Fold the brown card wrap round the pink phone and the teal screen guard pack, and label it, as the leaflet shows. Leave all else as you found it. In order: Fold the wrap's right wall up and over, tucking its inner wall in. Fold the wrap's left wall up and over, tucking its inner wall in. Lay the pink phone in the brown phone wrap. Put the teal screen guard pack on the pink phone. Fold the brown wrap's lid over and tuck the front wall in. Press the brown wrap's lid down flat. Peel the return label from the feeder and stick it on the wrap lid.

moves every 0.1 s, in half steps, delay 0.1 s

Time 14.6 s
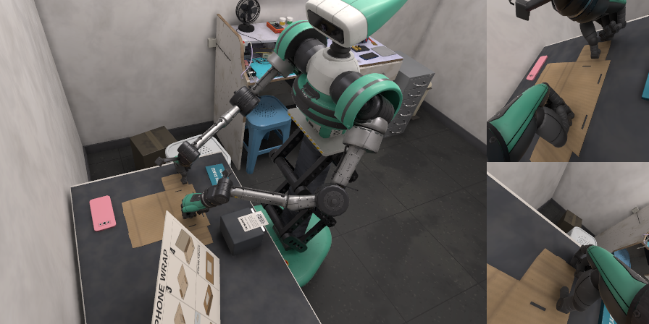C544 R454750477505599488460513591029t516517607i515580609m506543574r490540566l479539559e513687528 L472747431499600500596501471000t521456580i517454624m506456575r490460566l478461560e578692411

R504492495i500497500 Li500499500
R502486494i500497499 Li499497502
R503484491i500496499 Li499498501
R504486489 Li500499500
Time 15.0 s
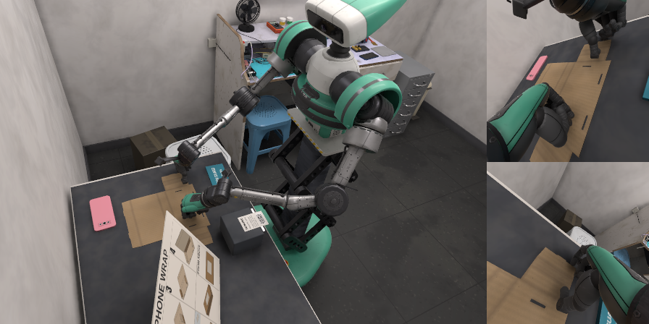C544 R455748477506599488460514590029t516517607i515580609m506543574r490540566l479539559e513687528 L472747431499600500596501471000t521456580i518454624m506456575r490460566l478461560e578692411

R505488487i501494498e494492498 Li500501500
R508488484e492490497
R509490480i501492498e496490494
R510494478i501491498e498490489 Li500500499
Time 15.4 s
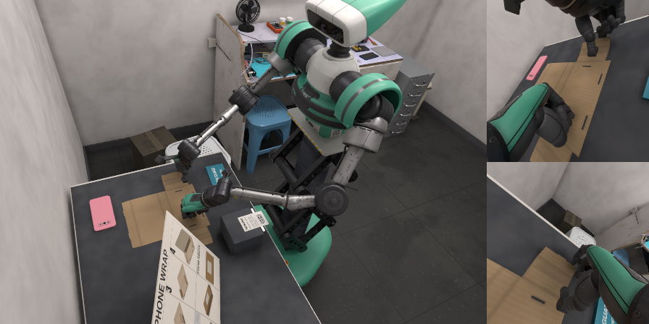C544 R456745475506599488460514590029t516517607i516579608m506543574r490540566l479539559e512686527 L472747431499600500596501471000t521456580i518455623m506456575r490460566l478461560e578692411

R506496483i500499500e497490490 Li500499500
R508498484i499503501e497490490
R505500487e498492493 Li499498501
R495498507i500502500e495498509 Li499498500
